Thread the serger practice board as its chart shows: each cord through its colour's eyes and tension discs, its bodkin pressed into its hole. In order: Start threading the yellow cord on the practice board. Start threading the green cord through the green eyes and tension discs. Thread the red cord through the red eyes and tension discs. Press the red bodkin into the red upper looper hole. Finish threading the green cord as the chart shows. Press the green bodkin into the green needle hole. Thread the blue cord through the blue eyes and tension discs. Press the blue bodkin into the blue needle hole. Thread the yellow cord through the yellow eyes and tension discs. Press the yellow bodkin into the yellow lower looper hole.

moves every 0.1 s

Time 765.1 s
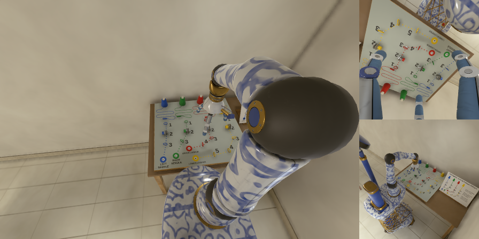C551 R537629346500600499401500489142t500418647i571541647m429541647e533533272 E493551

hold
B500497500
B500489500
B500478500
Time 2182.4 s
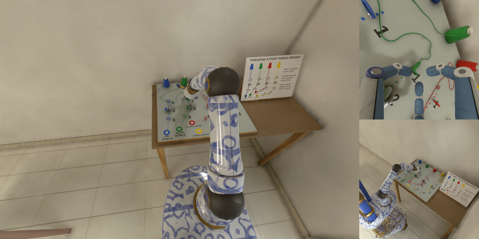C551 R517658425493582557581471552033t500476632i521512633m479512633e530559324 E494551

hold
hold
R500503500
R501507499
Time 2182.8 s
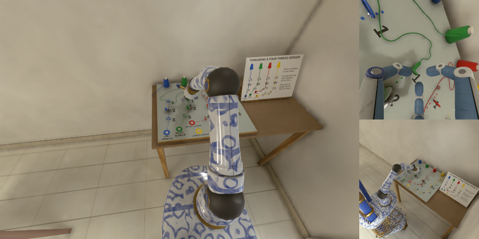C551 R517659425493582557581471552033t500476632i521512633m479512633e530559325 E494551

R501510499
R501511500
R501511500
R501511499
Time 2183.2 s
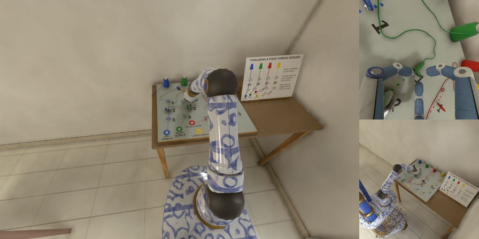C551 R517664425493582557581471552033t500476632i521512633m479512633e530561327 E494551

R501510499500501500500
R501509500
R501507500
R501505500
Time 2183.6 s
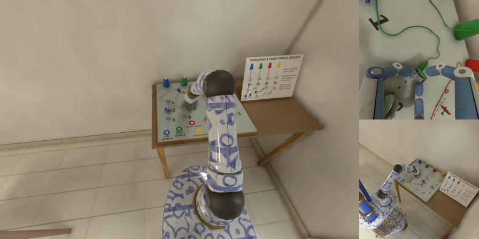C551 R517668425493582557581471551033t500476632i521512633m479512633e529563328 E494551

R500503500
hold
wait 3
R500501500
R500502500
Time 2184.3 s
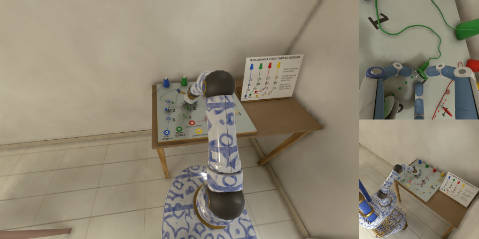C551 R517669425493582557581471551033t500476632i521512633m479512633e529564329 E494551

R500502500
R500502499
hold
hold
R500500500
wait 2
R500501500
hold
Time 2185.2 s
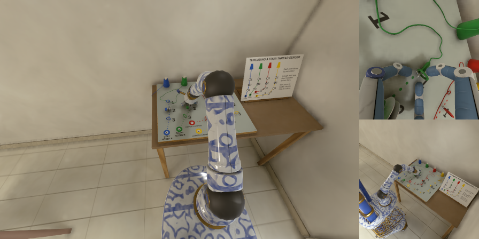C551 R517669425493582557581472551032t500476632i521512633m479512633e529564329 E494551

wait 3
R500500500
R500499500t500500501
R499498500
hold
R499498500
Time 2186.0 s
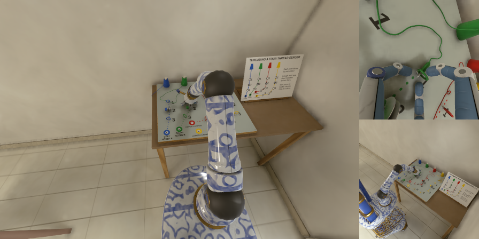C551 R517669425493582557581471551032t500476633i521512633m479512633e529564329 E494551

hold
Rt500500499
hold
hold
R501500501
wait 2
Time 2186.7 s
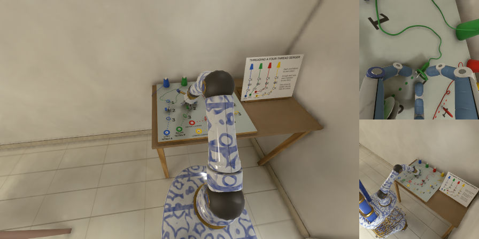C551 R517669425493582557581471551032t500476632i521512633m479512633e529564329 E494551

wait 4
Rt500505500i495497500m504497500
Rt500510500i491495500
Rt500504500i495497500m504498500
Rt500503500i495497499m505498500
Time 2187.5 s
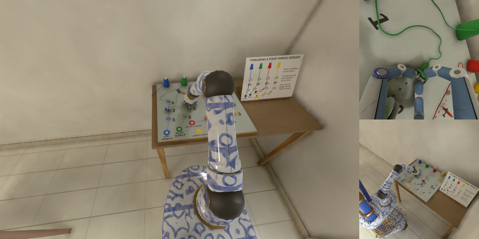C551 R517669425493582557581471551021t500483632i516509634m483509633e529564329 E494551

R500500500t500502500i500500499m504498500
Rm504498500
Rt500499500i498498499m501499500
Rt500499499i496497498m502499498
Rt500500499i495497498
hold
